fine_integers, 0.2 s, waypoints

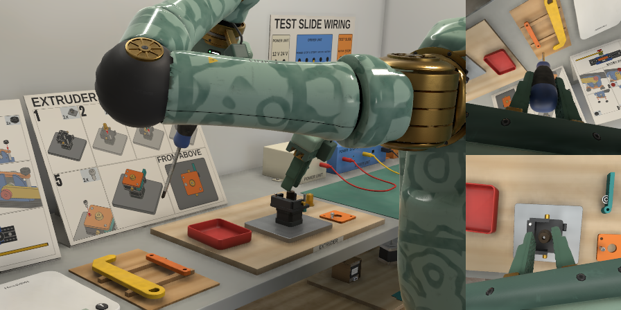R 485 -72 110, 38 9 -92, 25 -97 1, 25. L 425 262 291, 38 0 -92, 56 79 24, 29. Base. Camera -304 951 450, 66 -71 -22, -73 -69 4
48518,-7164,10967,-30122,-3781,-6219,2460,42535,26162,29077,8928,26191,1836,2885,0,0,0

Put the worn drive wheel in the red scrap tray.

48559,-7059,9938,-30131,-3729,-6229,2460,42532,26158,29104,8927,26181,1836,0,5,-5,-2
